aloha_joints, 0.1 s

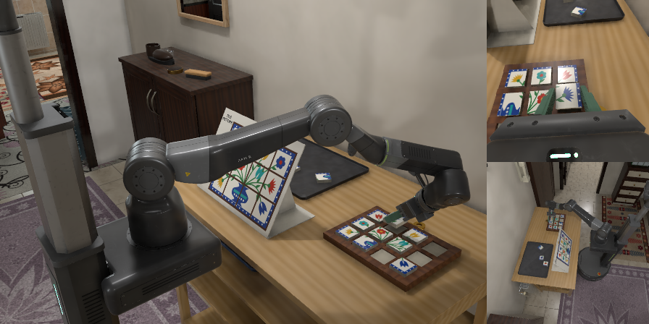R joints 28 85 22 38 95 57, 689 -262 62, 0 71 -71, 100 1 1, 49. Torso joints 517. Base. Camera -317 -1002 854, 49 75 -45, 82 -57 -6
[0.497, 1.490, 0.386, 0.659, 1.666, 0.989, 0.44, 0.517, 0.000, 0.000, 0.000]

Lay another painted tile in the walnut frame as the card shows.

[0.499, 1.497, 0.377, 0.659, 1.669, 0.991, 0.35, 0.516, 0.000, 0.000, 0.000]
